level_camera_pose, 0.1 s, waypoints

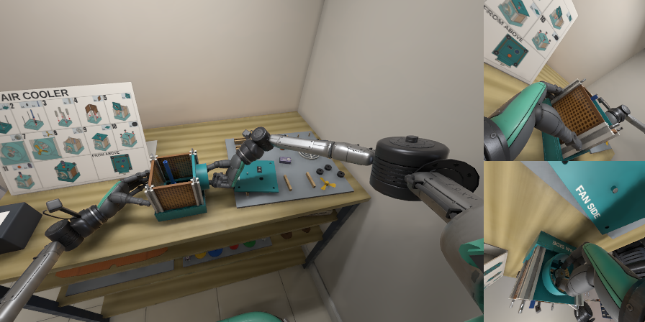R -115 460 393, -97 2 -23, 8 97 -24, 9, tips 16 29 124, 15 63 125, 7 45 62, -10 43 56, -22 42 51. L -273 466 357, 98 0 22, 22 0 -98, 96, tips 15 13 122, 21 -107 124, 4 -109 125, -13 -108 121, -28 -105 102. Base. Head -14 41. Camera 551, 1 70 71, 100 -1 0
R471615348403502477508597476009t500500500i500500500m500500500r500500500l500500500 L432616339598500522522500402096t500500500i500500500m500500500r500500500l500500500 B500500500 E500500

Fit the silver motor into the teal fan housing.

R471615348403502477508597475000t500501500i500499500r499499501l501499500 L432617339598501522522501402096m500498499r500500501 B501500500 E505499
